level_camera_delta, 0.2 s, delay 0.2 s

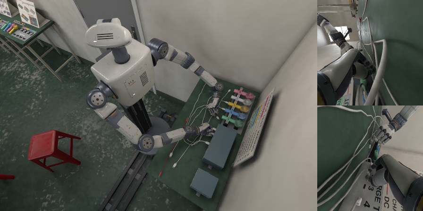R 252 1164 418, 73 58 -36, 45 -2 89, 2, tips 15 35 124, 16 59 125, 6 45 62, -10 43 56, -22 41 51. L 318 1202 580, 39 60 -70, 87 3 50, 0, tips 15 -39 125, 16 -54 126, 7 -44 74, -10 -40 66, -21 -39 59. Base. Camera 1214, -10 86 50, 99 11 0

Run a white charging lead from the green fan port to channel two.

R500500500500500500498t504533484i508463477m500500500r500500500l501499501 L500497501500499500500t503478491i505525489m500500494r500500496l501499496 B500500500
